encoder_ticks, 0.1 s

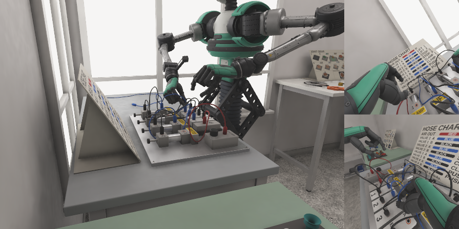R joints 77 7 -106 86 -109 19 -120, 355 248 92, -42 50 -76, 76 65 1, 0, tips 15 37 125, 16 56 126, 6 43 74, -10 40 66, -21 39 60. L joints 85 123 -112 125 39 10 40, 372 436 191, 57 -16 -81, -81 7 -59, 15, tips 15 -26 124, 15 -68 125, 6 -44 74, -10 -40 66, -21 -39 59. Torso joints 351. Base. Camera 698 1172 365, -28 -91 -31, -95 30 0
2922,2130,843,3028,805,2264,686,0,15,37,125,16,56,126,6,43,74,-10,40,66,-21,39,60,3017,3450,772,3469,2494,2159,2507,15,15,-26,124,15,-68,125,6,-44,74,-10,-40,66,-21,-39,59,351,0,0,2048

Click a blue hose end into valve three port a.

2917,2130,842,3027,799,2262,688,0,16,47,122,18,46,123,6,43,73,-10,40,65,-21,40,59,3016,3449,772,3469,2494,2159,2507,14,15,-26,124,15,-67,125,6,-44,74,-10,-40,66,-21,-39,59,351,0,0,2048
